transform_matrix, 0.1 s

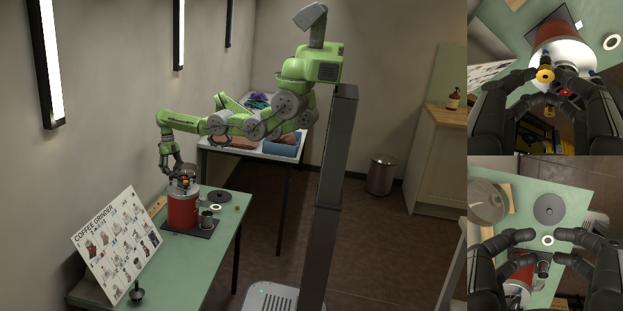R 472 -267 1020, 0 0 -100, -98 -21 0, 20, tips 19 -18 131, 18 18 130, -18 18 130, -18 -18 130. L 595 71 994, -22 16 -96, -59 -81 0, 18, tips 19 17 146, 18 -17 146, -18 -6 142, -18 6 142. Base. Camera -52 1595 1811, 21 -89 -40, -96 -26 7
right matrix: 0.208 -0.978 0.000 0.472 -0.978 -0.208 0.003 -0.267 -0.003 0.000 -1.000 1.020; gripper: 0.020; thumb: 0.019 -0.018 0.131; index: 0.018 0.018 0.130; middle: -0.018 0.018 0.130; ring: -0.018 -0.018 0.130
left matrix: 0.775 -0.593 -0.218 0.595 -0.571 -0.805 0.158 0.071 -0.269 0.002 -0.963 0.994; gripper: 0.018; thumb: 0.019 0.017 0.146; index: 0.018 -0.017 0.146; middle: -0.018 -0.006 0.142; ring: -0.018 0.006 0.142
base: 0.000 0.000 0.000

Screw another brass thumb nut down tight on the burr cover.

right matrix: 0.208 -0.978 0.000 0.472 -0.978 -0.208 0.003 -0.266 -0.003 -0.001 -1.000 1.020
left matrix: 0.686 -0.702 -0.194 0.597 -0.676 -0.713 0.188 0.074 -0.270 0.002 -0.963 0.994; gripper: 0.005; middle: -0.018 -0.006 0.143; ring: -0.018 0.006 0.143
